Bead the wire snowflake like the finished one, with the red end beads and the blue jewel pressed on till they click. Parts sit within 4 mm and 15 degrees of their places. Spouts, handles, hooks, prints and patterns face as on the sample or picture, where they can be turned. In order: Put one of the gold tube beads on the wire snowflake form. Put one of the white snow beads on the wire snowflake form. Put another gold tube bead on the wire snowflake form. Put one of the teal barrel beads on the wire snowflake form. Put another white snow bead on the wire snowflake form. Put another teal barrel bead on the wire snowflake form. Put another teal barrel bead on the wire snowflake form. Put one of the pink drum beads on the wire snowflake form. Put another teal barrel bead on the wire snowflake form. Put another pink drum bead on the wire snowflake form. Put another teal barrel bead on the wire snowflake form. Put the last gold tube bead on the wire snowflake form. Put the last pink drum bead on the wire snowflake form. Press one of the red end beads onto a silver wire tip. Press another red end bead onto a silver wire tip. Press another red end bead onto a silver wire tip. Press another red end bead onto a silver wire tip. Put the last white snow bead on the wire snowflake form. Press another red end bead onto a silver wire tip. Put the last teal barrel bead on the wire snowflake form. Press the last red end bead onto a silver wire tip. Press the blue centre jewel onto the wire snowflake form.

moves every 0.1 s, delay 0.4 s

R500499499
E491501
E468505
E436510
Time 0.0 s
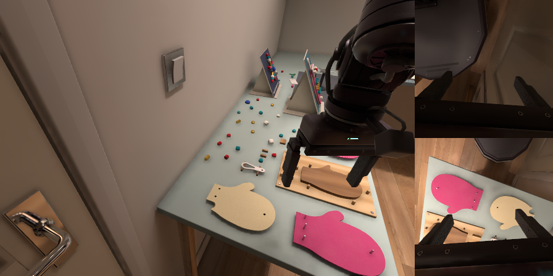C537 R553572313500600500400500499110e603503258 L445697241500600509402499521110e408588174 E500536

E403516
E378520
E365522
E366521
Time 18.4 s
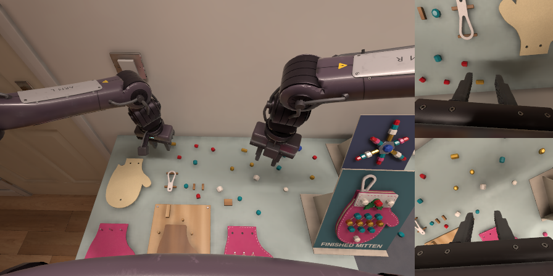C556 R542634321501600500594500465036e599527291 L462657351502599514402500517039e406561297 E502554

R468538493500474500500 L501506502
R475535494501480500500e472531510 L500502500
R483529496501487501500e489536505
R492520498500494501500e497528502
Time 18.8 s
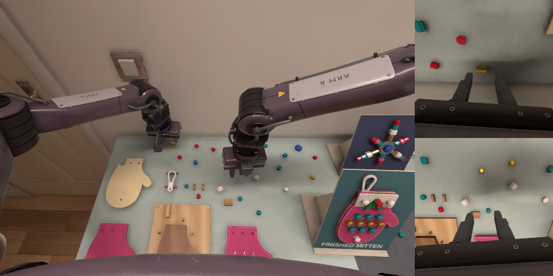C556 R525650318501600500599499514036e581534302 L465667364502597524400500510039e414568300 E502554

R498513499500498500500e499519500
R500505499
hold
hold
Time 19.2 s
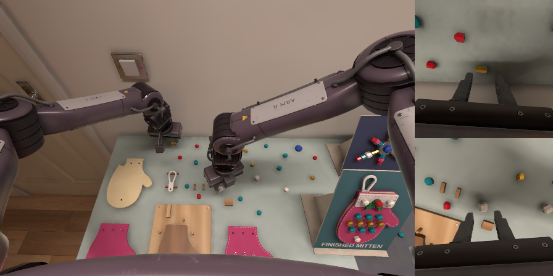C556 R514666316500600500590499544036e569547307 L465669365502597525400500509039e416569301 E502554

hold
hold
hold
R502500500 L502499499
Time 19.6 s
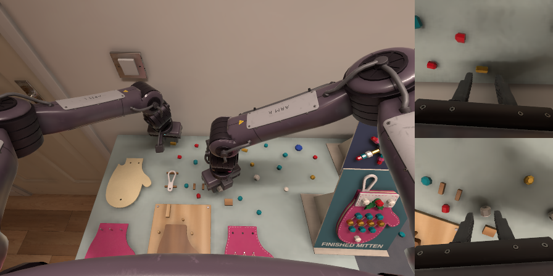C556 R512669316501600500589499545036e569551307 L465669365502597525400500509039e415569301 E502554

L502500500
R502500500
L501499499
R501499499
hold
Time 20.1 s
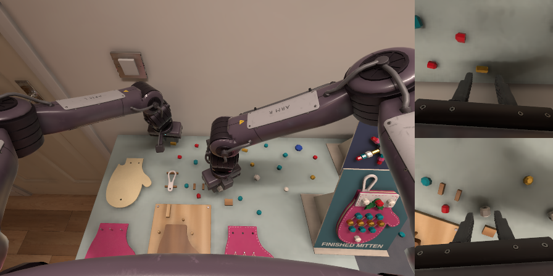C556 R513669316501600500589499545036e569551307 L466669365502597525400500509039e415569301 E502554

R501500499 L501500499
R501505499 L502504499
R501510500e502514499 L503508498
R501513500e504520498 L502512498
R501514499 L502513498
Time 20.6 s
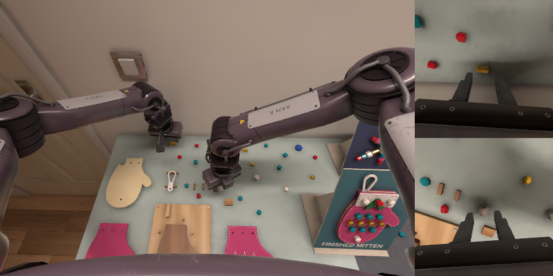C556 R513669316501600500589499545036e569551307 L466669366502597525400500509039e416569301 E502554

R501510499 L501509499501500499500
R500505499 L501504499
L500501498500500500500
hold
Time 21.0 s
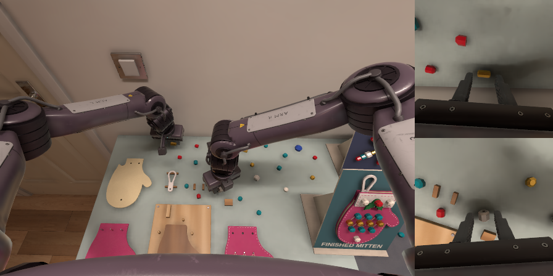C556 R513674317501600500589499545036e570557307 L466674365502597525400500509039e418571301 E502554

hold
R501500499500500500464 L500499499500500500461
L500499499
hold
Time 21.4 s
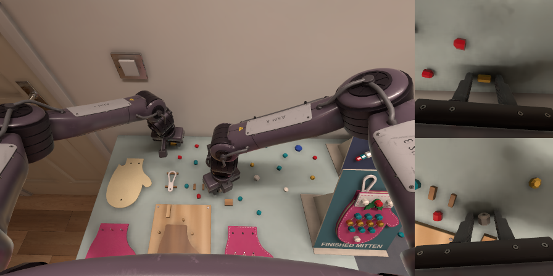C556 R513677317501600500589499545036e569559306 L467676365503597525400501510039e418573301 E502554

hold
hold
hold
hold
hold
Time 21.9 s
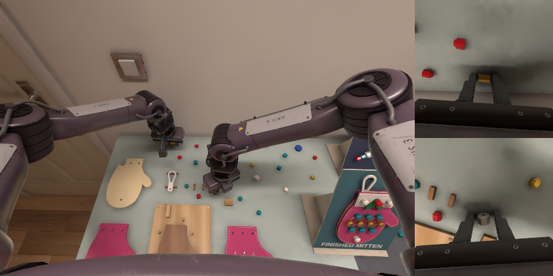C556 R513677317501600500589499545034e569559306 L467676365503597525400501510024e418573301 E502554

R501491500 L501492498
R503481503500499500500 L501483495
R508469511500495500500 L503469489498500500500
R513459520500489500500 L504459483495500501500
R517452526500482500500 L507451480491500501500
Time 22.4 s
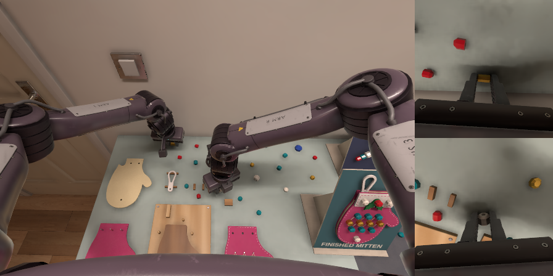C556 R513677317501600500589499545019e569559306 L467676365503597525400501510024e418573301 E502554

R520449529500477500500 L508448477488500501500e504476507
R520449530500474500500 L507451477488500502500e510471510
R519450529500473500500 L507457479489500502500e512466510
R519449529500472500500e503464490 L505464482491500501500e509468506
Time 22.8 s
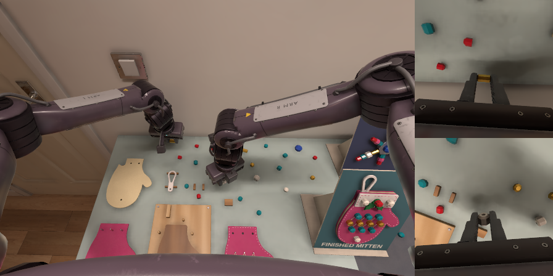C556 R516664322501600500585499553019e574550306 L468664361503597522400501510024e414567300 E502554

R519449528499472500500e499464490 L504471485494500501500e507475503
R517452528500475500500e497471491 L504480488497500500500e505482502
R517457526500479499500e499485494 L502488491498500500500e504488501
R515463522500484499500e498491496 L501495495e504493501
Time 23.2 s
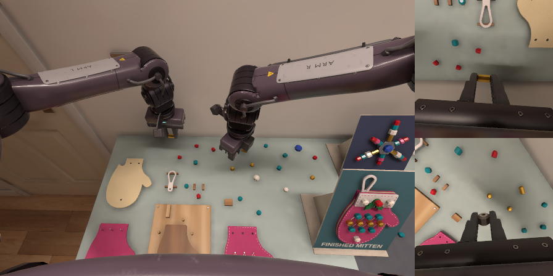C556 R524641335500600501559499581019e580533302 L471643352501600506400500510024e415554303 E502554

R512472518500488500500e494491497 L501500497e504496502
R509482513500493500500 L501502498e503497501
R506488509500497500500 Le502499501
R504495504
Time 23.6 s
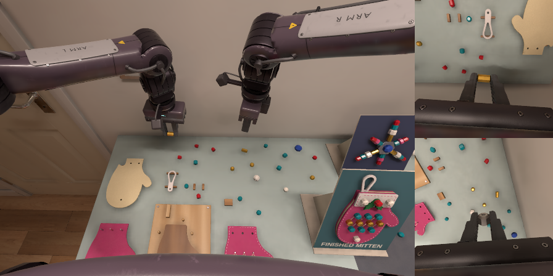C555 R532621348500600500525500597019e581521298 L472634348500600500400500510024e416546304 E502554

R502499502
R501501500
hold
hold
